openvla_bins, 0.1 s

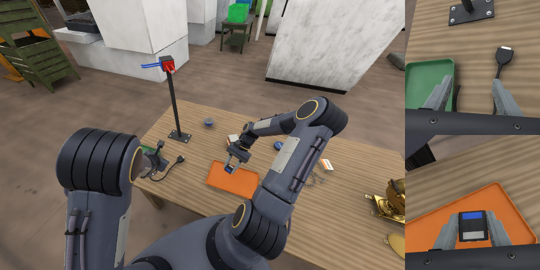R 138 171 747, -45 87 22, -74 -50 45, 39. L -211 118 752, 1 3 100, 85 52 -2, 58. Base. Camera 763, 0 -67 -74

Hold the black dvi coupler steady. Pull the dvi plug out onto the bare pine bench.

132 133 129 128 128 128 69 128 128 128 128 128 128 134 128 128 128
